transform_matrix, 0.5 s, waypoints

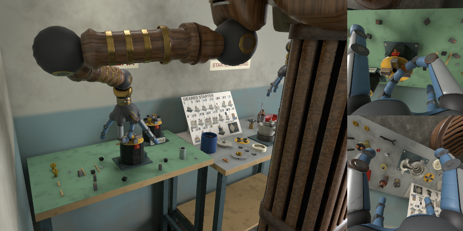R 389 -636 1060, 0 0 -100, 44 90 0, 195, tips 0 -110 179, 109 0 179, 0 109 179, -109 0 179. L 526 365 931, 9 -11 -99, -67 73 -14, 13, tips 0 15 163, 132 0 169, 0 -18 163, -122 0 174. Base. Camera -393 791 1373, 77 -56 -31, -58 -81 3
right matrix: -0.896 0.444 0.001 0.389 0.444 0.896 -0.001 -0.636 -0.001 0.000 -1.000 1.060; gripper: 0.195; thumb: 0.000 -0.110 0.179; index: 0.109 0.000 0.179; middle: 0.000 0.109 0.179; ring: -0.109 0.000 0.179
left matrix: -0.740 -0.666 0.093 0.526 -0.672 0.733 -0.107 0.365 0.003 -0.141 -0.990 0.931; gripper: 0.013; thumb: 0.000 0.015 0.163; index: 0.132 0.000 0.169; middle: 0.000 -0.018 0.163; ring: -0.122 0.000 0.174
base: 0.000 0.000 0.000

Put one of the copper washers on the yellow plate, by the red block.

right matrix: -0.896 0.444 0.001 0.390 0.444 0.896 0.001 -0.636 0.000 0.001 -1.000 1.060
left matrix: -0.746 -0.660 0.091 0.527 -0.666 0.740 -0.098 0.364 -0.003 -0.134 -0.991 0.925; gripper: 0.000; thumb: 0.000 0.011 0.161; index: 0.133 0.000 0.169; middle: 0.000 -0.013 0.159; ring: -0.123 0.000 0.174
